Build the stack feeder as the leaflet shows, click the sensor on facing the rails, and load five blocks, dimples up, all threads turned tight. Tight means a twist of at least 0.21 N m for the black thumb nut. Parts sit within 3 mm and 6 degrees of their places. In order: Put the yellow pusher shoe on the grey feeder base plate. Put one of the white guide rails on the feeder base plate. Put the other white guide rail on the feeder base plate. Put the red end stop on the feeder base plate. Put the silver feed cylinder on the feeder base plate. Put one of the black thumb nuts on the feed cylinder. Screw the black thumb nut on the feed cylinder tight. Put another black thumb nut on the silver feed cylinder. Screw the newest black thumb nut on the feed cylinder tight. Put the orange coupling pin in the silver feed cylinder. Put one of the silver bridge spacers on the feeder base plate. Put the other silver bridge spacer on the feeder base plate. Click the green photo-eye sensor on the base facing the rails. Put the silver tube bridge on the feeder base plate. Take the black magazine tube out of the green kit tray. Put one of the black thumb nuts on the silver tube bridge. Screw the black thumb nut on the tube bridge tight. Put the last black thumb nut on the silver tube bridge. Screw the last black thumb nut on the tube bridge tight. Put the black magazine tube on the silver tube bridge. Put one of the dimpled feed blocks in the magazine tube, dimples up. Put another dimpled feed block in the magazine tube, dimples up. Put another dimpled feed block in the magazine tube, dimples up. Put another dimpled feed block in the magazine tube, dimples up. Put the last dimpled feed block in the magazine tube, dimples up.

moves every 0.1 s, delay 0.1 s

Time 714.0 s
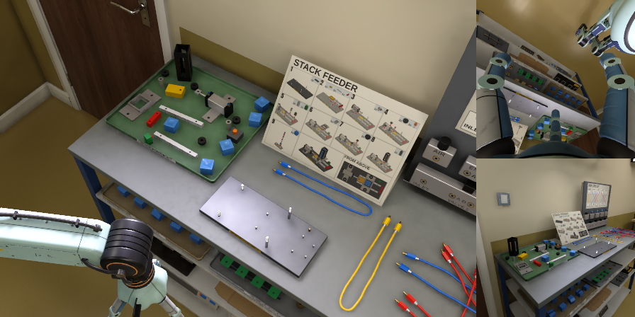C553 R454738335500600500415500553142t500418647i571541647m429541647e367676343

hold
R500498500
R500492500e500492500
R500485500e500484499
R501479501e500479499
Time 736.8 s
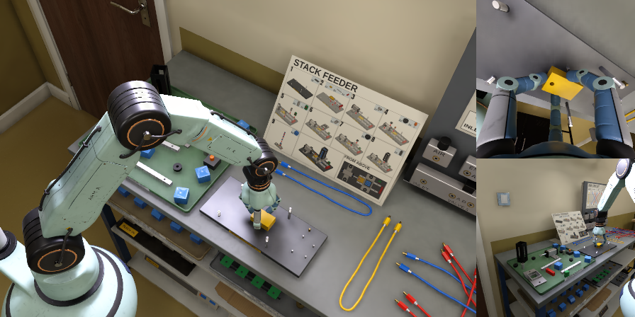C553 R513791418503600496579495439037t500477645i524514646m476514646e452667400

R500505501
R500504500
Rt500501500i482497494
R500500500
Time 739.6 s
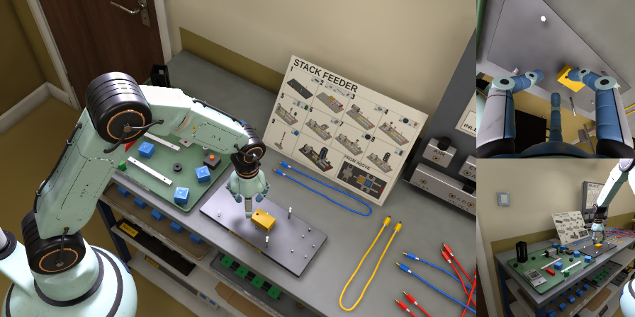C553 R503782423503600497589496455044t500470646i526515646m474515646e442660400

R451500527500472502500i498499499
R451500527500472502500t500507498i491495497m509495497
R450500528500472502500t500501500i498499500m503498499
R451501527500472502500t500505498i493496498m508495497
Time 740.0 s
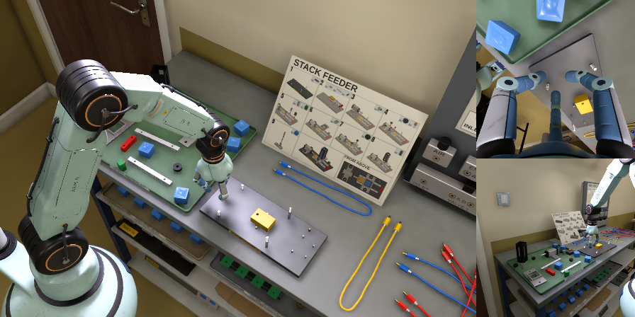C553 R478782437503600497600497502029t500477646i520511645m481511645e428654404

R451501527500471502500t500498501i503501501m496502501
R451500527501472502500t500498501i503501501
R450500528501472502500i504502502m495503502
R451500528501472502500
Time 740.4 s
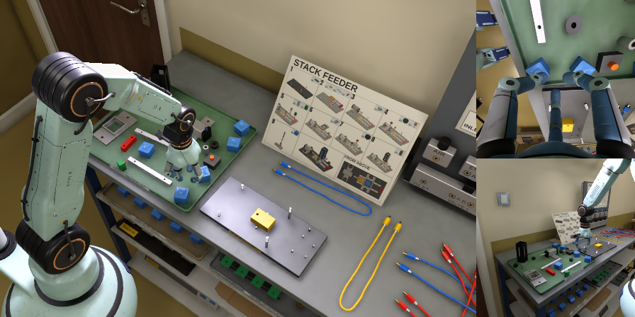C553 R459782448502600498592499539030t500476646i520511645m480511645e421653406

R452500527501472502500
R453501526501473502500
R462507522501478502500
R477517514501486501500
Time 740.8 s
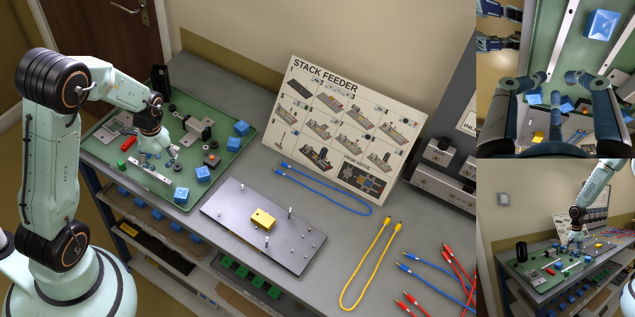C553 R438782459501600499568500573034t500475646i522512647m478512646e414652409

R490519506500493501500
R497511502
hold
R500500500
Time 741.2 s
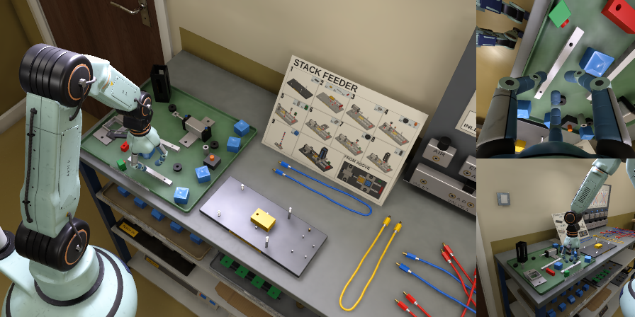C553 R431788463500600499557501582034t500475646i522512647m478512646e414655415

hold
hold
R500507500
R500514499
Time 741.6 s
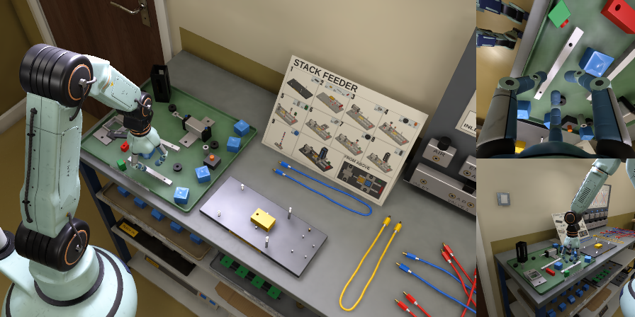C553 R431789463500600500557500582034t500475646i522512647m478512646e414655415

R500517500
R500516500
R499512500
R500508500
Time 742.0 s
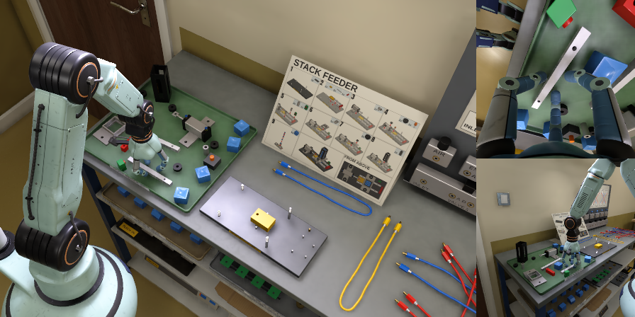C553 R431796463500600499557501582034t500475646i522512647m478512646e416658420

hold
R500501500
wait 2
Rt500505500i495498500m504498500
hold
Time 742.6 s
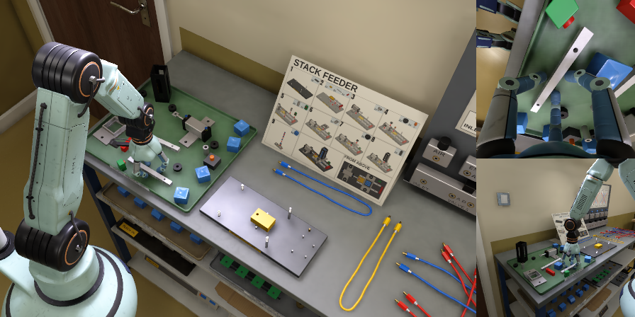C553 R431797463500600500557501582032t500476647i521512647m479512647e416659422

Rt500505500i495498500m504498500
Rt500505500i495497500m504497500
Rt500505500i495497500m504497500
Rt500501500i495497500m504497500
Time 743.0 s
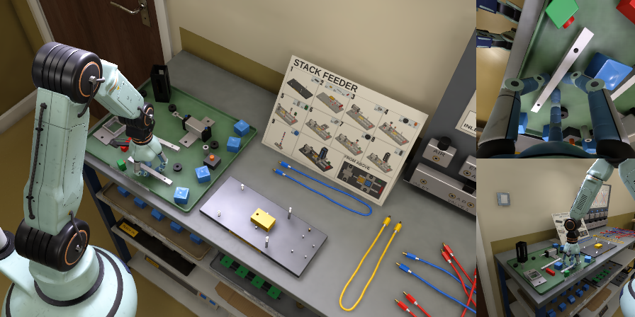C553 R431797463500600500557501582022t500482647i516510647m483510647e416659422

Rt500499500i500499500m505497500
Ri501500499m505497499
Rm506496499
Rt500507498i492495497m505496497
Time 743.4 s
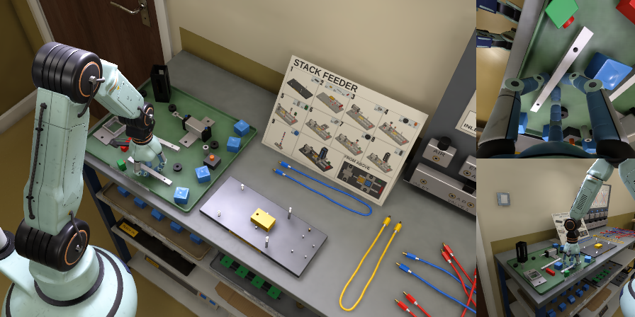C553 R431797463500600500557501582019t500480647i515509647m487508647e416659422

Rt500512495i486491494m510493494
Rt500516492i482489490m514491490
Ri488491492m512490491
Rt500516492i493491495m508490494
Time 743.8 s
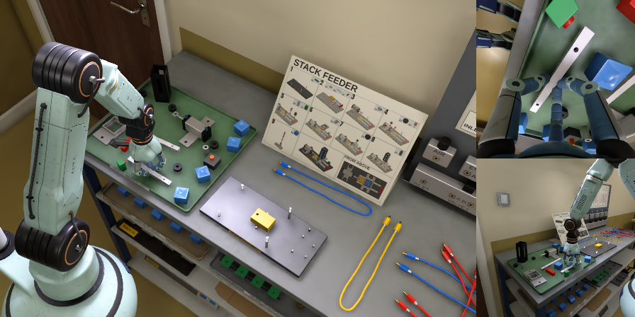C553 R431797463500600500557501582008t500482647i506507644m493507644e416659422

Rt500515493i495490495m506490495
Ri495489495m506489495
hold
R500496500
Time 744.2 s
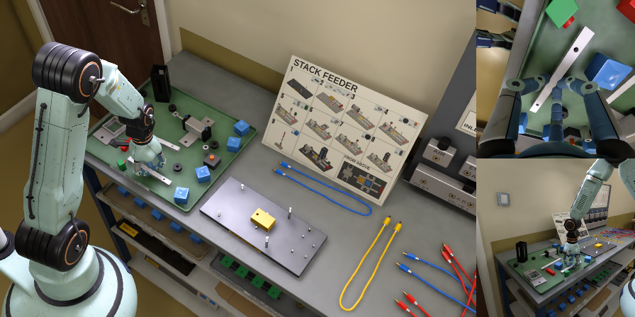C553 R431797463500600500557500582008t500482647i506507644m493507644e416659422

R502476499500501500500i495489495m505488495
R507456496
R521457488i496488495m504488495
R536469482
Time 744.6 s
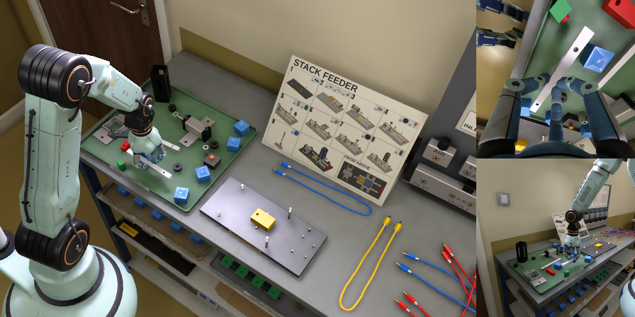C553 R434784462500600500558500582008t500482647i506506644m493506644e414654414

R546484479
R551494476500501500500t500517492i497488496m503488496
R551499475
R553500474499501499500
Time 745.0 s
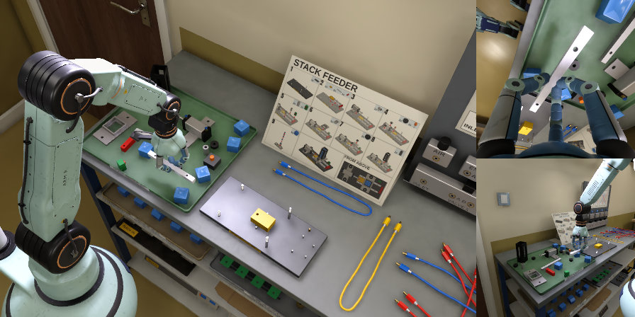C553 R454778452499600501558500581008t500481647i506506644m493506645e417651405

R552501474i498488496m502488496
R552501475
R553501475
R553500474499501499500
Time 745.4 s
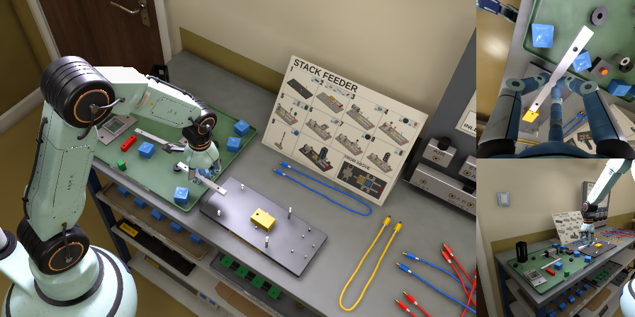C553 R476778441499600500559500581008t500481647i506506645m493505645e427653403

R553500473
R553501474
R553501474
R552500475500501499500
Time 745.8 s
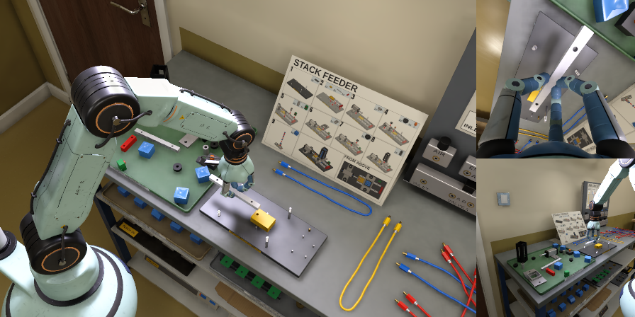C553 R502778428499600500559500580008t500481647i506506645m493505645e441660400

R552500475
R552501474
R549507476499501499500
R543513479t500518491i499488496
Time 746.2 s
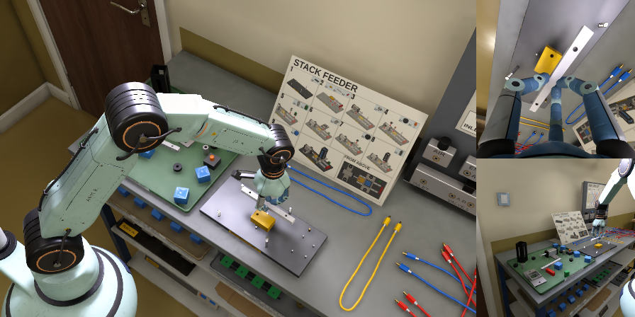C553 R522778418499600501560500580008t500481647i506506645m493505645e451665398

R526521488
R511526495
R502518499
hold
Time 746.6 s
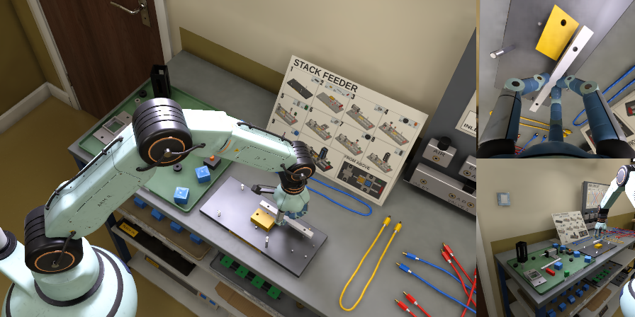C553 R532787414499600500561501579008t500481647i506506645m493505645e462675397

hold
hold
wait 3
R500501500
R501504501499499501500
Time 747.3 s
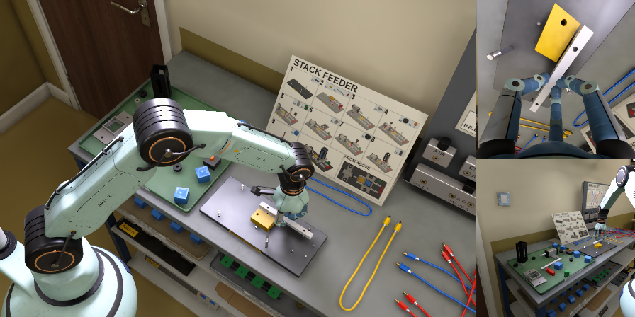C553 R532787414500600500561500579008t500481647i506506645m493505645e462675397

R502505502498499502500
R502505502497499502500
R501505501
R500506499
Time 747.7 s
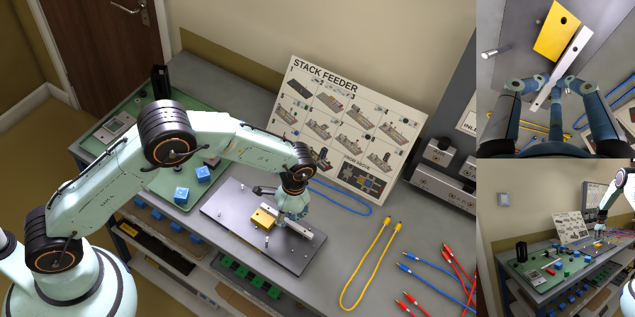C553 R532790414498600497560504580008t500481647i506506645m493505645e464678398

R499505498
R499505499
R499505500
R500504500
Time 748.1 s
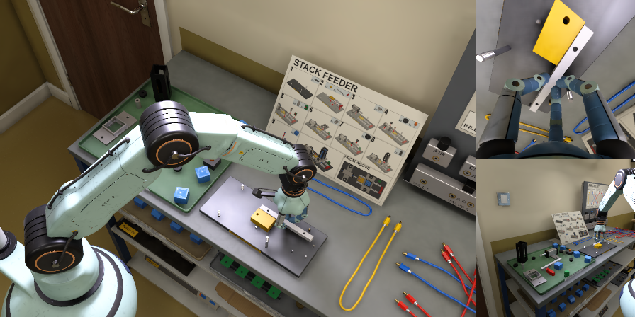C553 R532792414498600497560504580008t500481647i507505645m493505645e465679398

R500504500
R501505501
R501505501
R500505501
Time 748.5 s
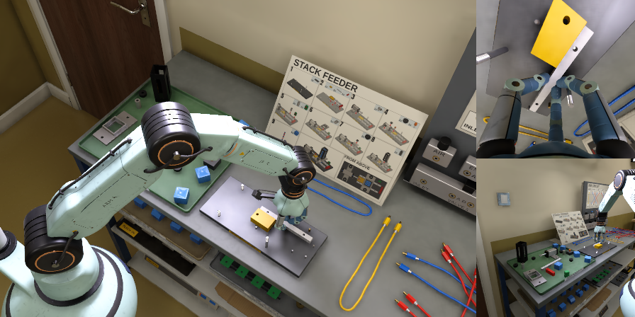C553 R532794414498600497560504580008t500481647i507505645m493505645e466679399

R500504500
R500500500
hold
hold
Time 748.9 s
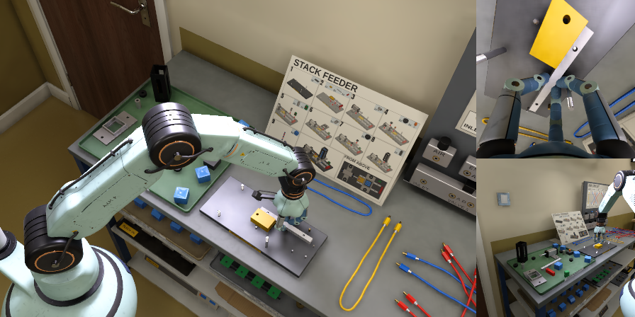C553 R532795414498600496560504580008t500481647i507505644m493505645e466680399

hold
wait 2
Rt500516492i499491497m503492496
Rt500507497i500496499m501496499
Rt500499500i501500500m499500500
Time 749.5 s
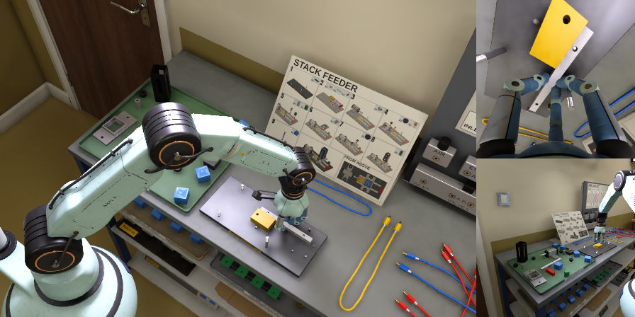C553 R532795414498600497560504580009t500480647i507505644m493505645e466680399

Rt500497500i503501500m497501500
Rt500496500i504502500m495502500
Rt500493499i512506501m488506501
Ri512506502m488506502
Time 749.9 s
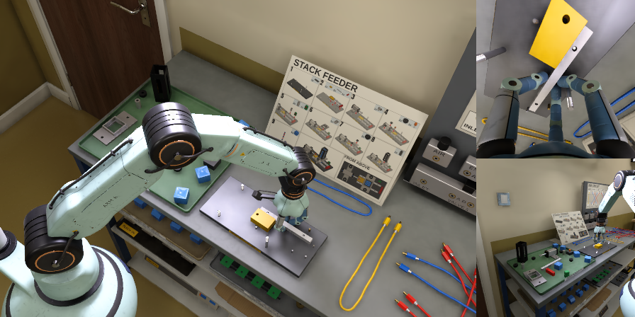C553 R532795414498600497560504580016t500476647i510507644m490507645e466680399

Rt500499499m492504501
Rt500503500i504502501m496502501
hold
Ri502500500
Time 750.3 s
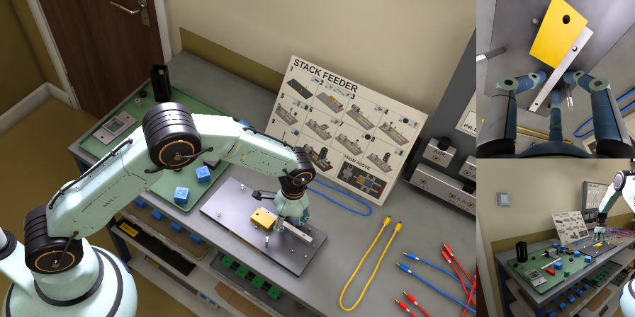C553 R532795414498600497560504580031t500474647i519512646m480512646e466680399

Rt500501500i502500501
hold
R500499500t500499500m498501501
R498480502t500499500i502501500
R495456504500499501500m499500500
R483452514
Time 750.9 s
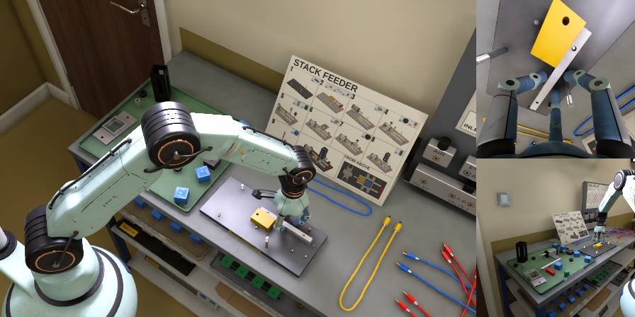C553 R532791414498600497560504580033t500475647i521512647m479512647e464678399

R470463525500499500500
R460479534501498500500
R455492538501498500500
R453498539
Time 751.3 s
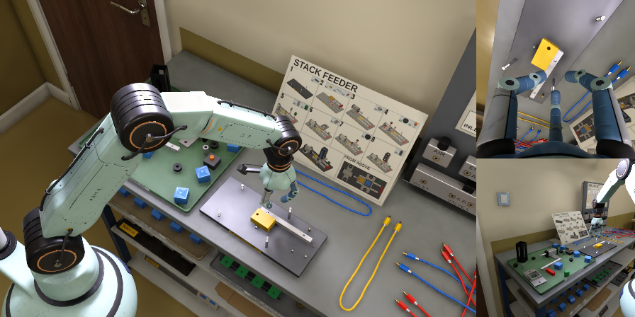C553 R520775424498600497558503582034t500475647i522513646m479512647e452666400

R452499539501499500500
R453500539501498501500
R453500539501498501500
R454500539501498500500
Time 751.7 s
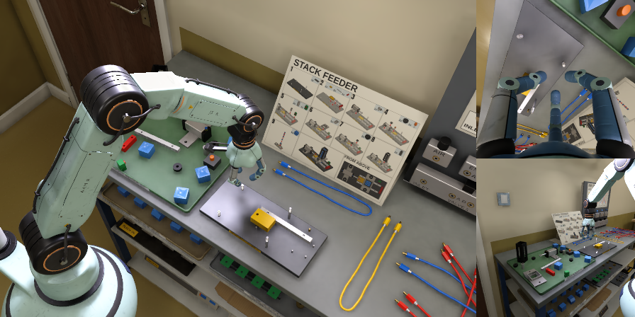C553 R499774441499600498556503583034t500475647i522513646m479512647e440661406

R453500539
R453500539501499501500
R453500539501498501500
R452500539501498501500
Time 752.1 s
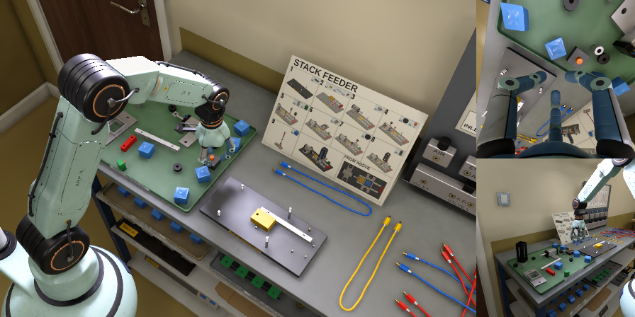C553 R479774459499600498554502584034t500475647i522513646m479512647e430658411

R453499539501498500500
R453499540
R454501539501499501500
R458510535502498501500
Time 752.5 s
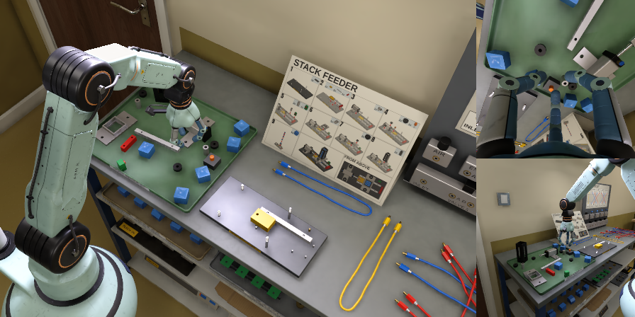C553 R457774476500600498552501586034t500475647i522513646m479512647e422658417

R463521531
R475529521501499500500
R489532510
R498522502i499500500
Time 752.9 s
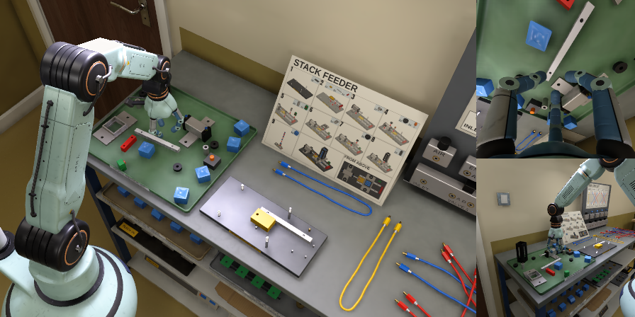C553 R442782489500600499550500587034t500475647i522513646m479512647e418663427

hold
R501501499
hold
hold
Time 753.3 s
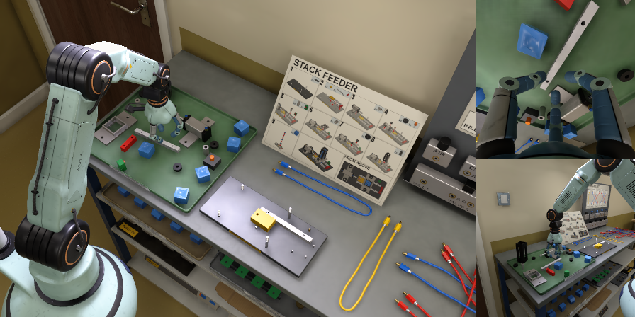C553 R441788490500600500550500587034t500475647i522513646m479512647e419666430

hold
R500507500
R500515500500499501500
R500518501
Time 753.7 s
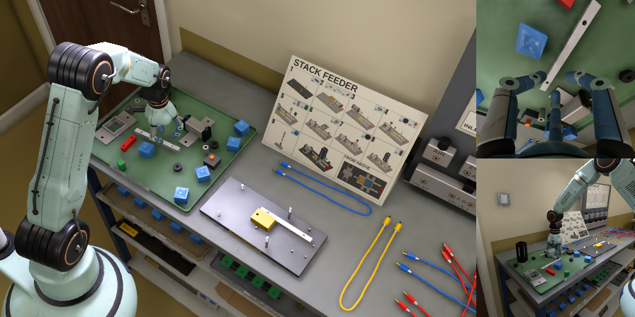C553 R441790490500600500550500587034t500475647i521513646m479512647e419666430

R500517501500500500500
R500513500
R500508500
R500504499
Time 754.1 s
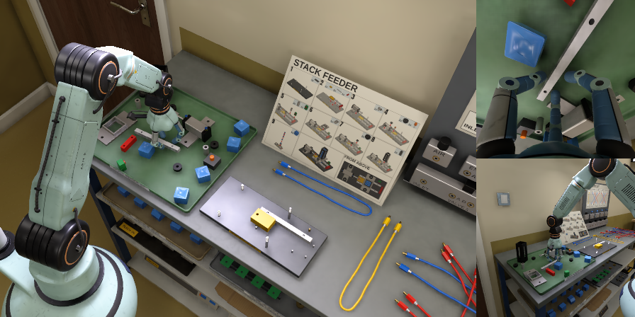C553 R441796490499600500549500587034t500475647i521513646m479512647e421670434

hold
R500500500
hold
Rt500505500i496498500m505498500
hold
Rt500505500i496497500m505497500
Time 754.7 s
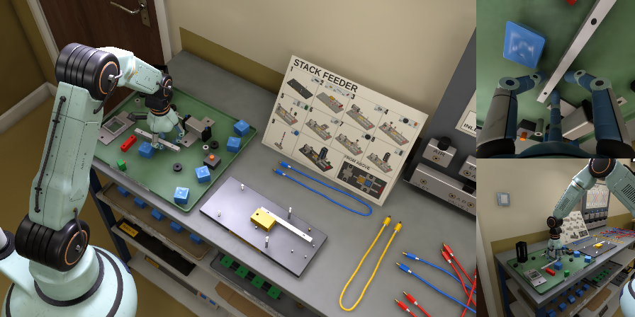C553 R441797490499600500549500587032t500476647i521512646m479512647e421670434

Rt500505500i496497500m505497500
Rt500505500i496497500m505497500
Rt500501500i496498500m505497500
Ri500499500m505496499
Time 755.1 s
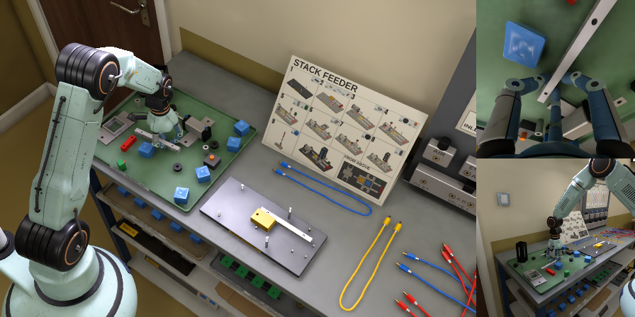C553 R441797490499600500549500587020t500482647i516509647m485509647e421670434

Ri501500500m506496499
Rt500502499i499499500m502498499
Rt500511496i489494495m510493494
Rt500519491i479488488m519488487
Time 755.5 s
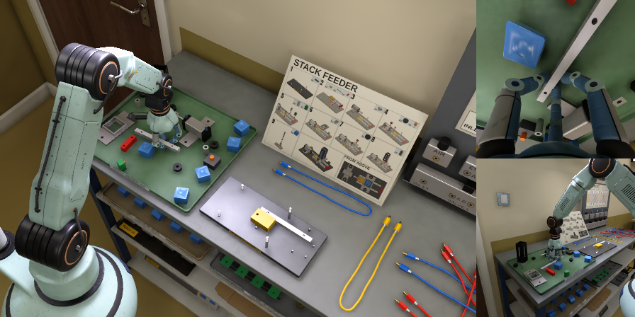C553 R441797490499600500549500587018t500481647i515509647m489508647e421670434

Rt500524487i475485482m525484480
Ri483486487m518484485
Rt500523487i482486486m519485485
hold
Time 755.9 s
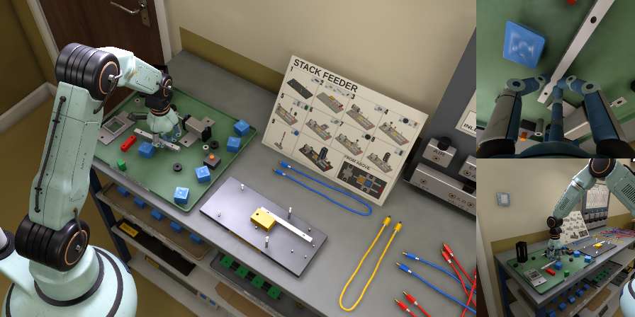C553 R441797490499600500549500587007t500483647i506507643m495507644e421670434

hold
R502475498
R506453494
R517454481500501500500t500522488m518484484
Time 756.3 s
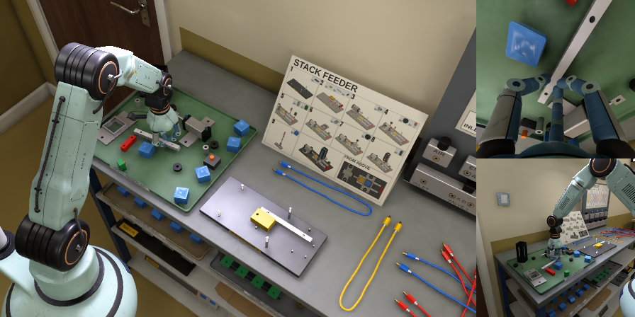C553 R442793490499600500549500587007t500483647i506507644m496507644e420668432

R529468469499502500500
R536484463499502500500
R540495460
R541499458500502500500
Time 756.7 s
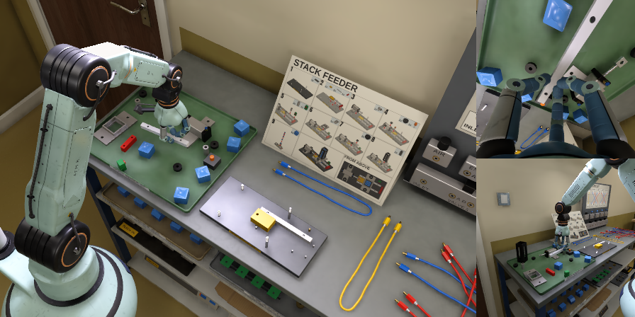C553 R453778478499600500551500586007t500483647i506507644m496507644e421659419

R541500457
R541499457499502499500
R540499458499502499500
R540500458499502499500m518483483
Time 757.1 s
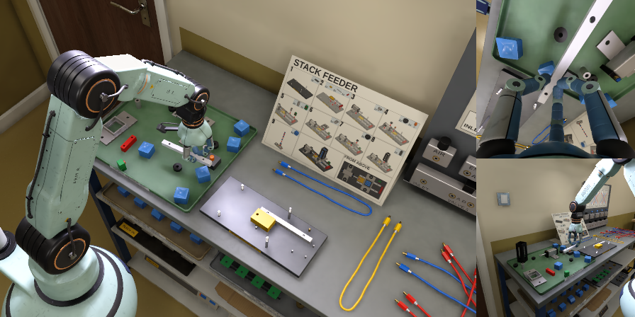C553 R471778459499600501553500585007t500483647i506507644m496507644e427657411

R541500458
R542500457499502499500
R541500457
R541500457499502500500
